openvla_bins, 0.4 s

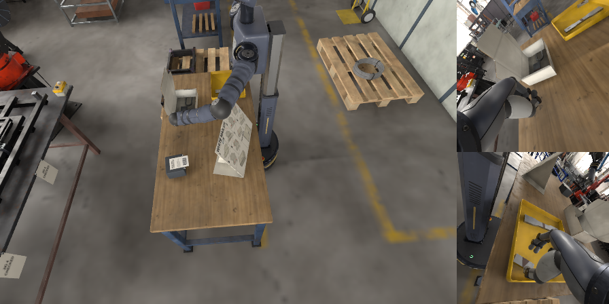R 79 -660 1832, 6 53 85, -28 82 -49, 38, tips 15 21 124, 24 74 125, 6 74 125, -9 40 66, -21 39 60. L -282 -160 1427, 6 52 85, 29 80 -52, 0, tips 34 -65 101, 20 -42 63, 5 -41 64, -10 -37 59, -22 -38 54. Base. Camera 1280, -6 -52 -85

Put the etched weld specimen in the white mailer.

129 133 135 128 128 128 101 128 128 128 128 128 128 128 128 128 128 128 128 128 128 128 128 128 128 128 128 128 0 128 128 128 128 128 128 128 128 128 128 128 128 128 128 128 128 128 128
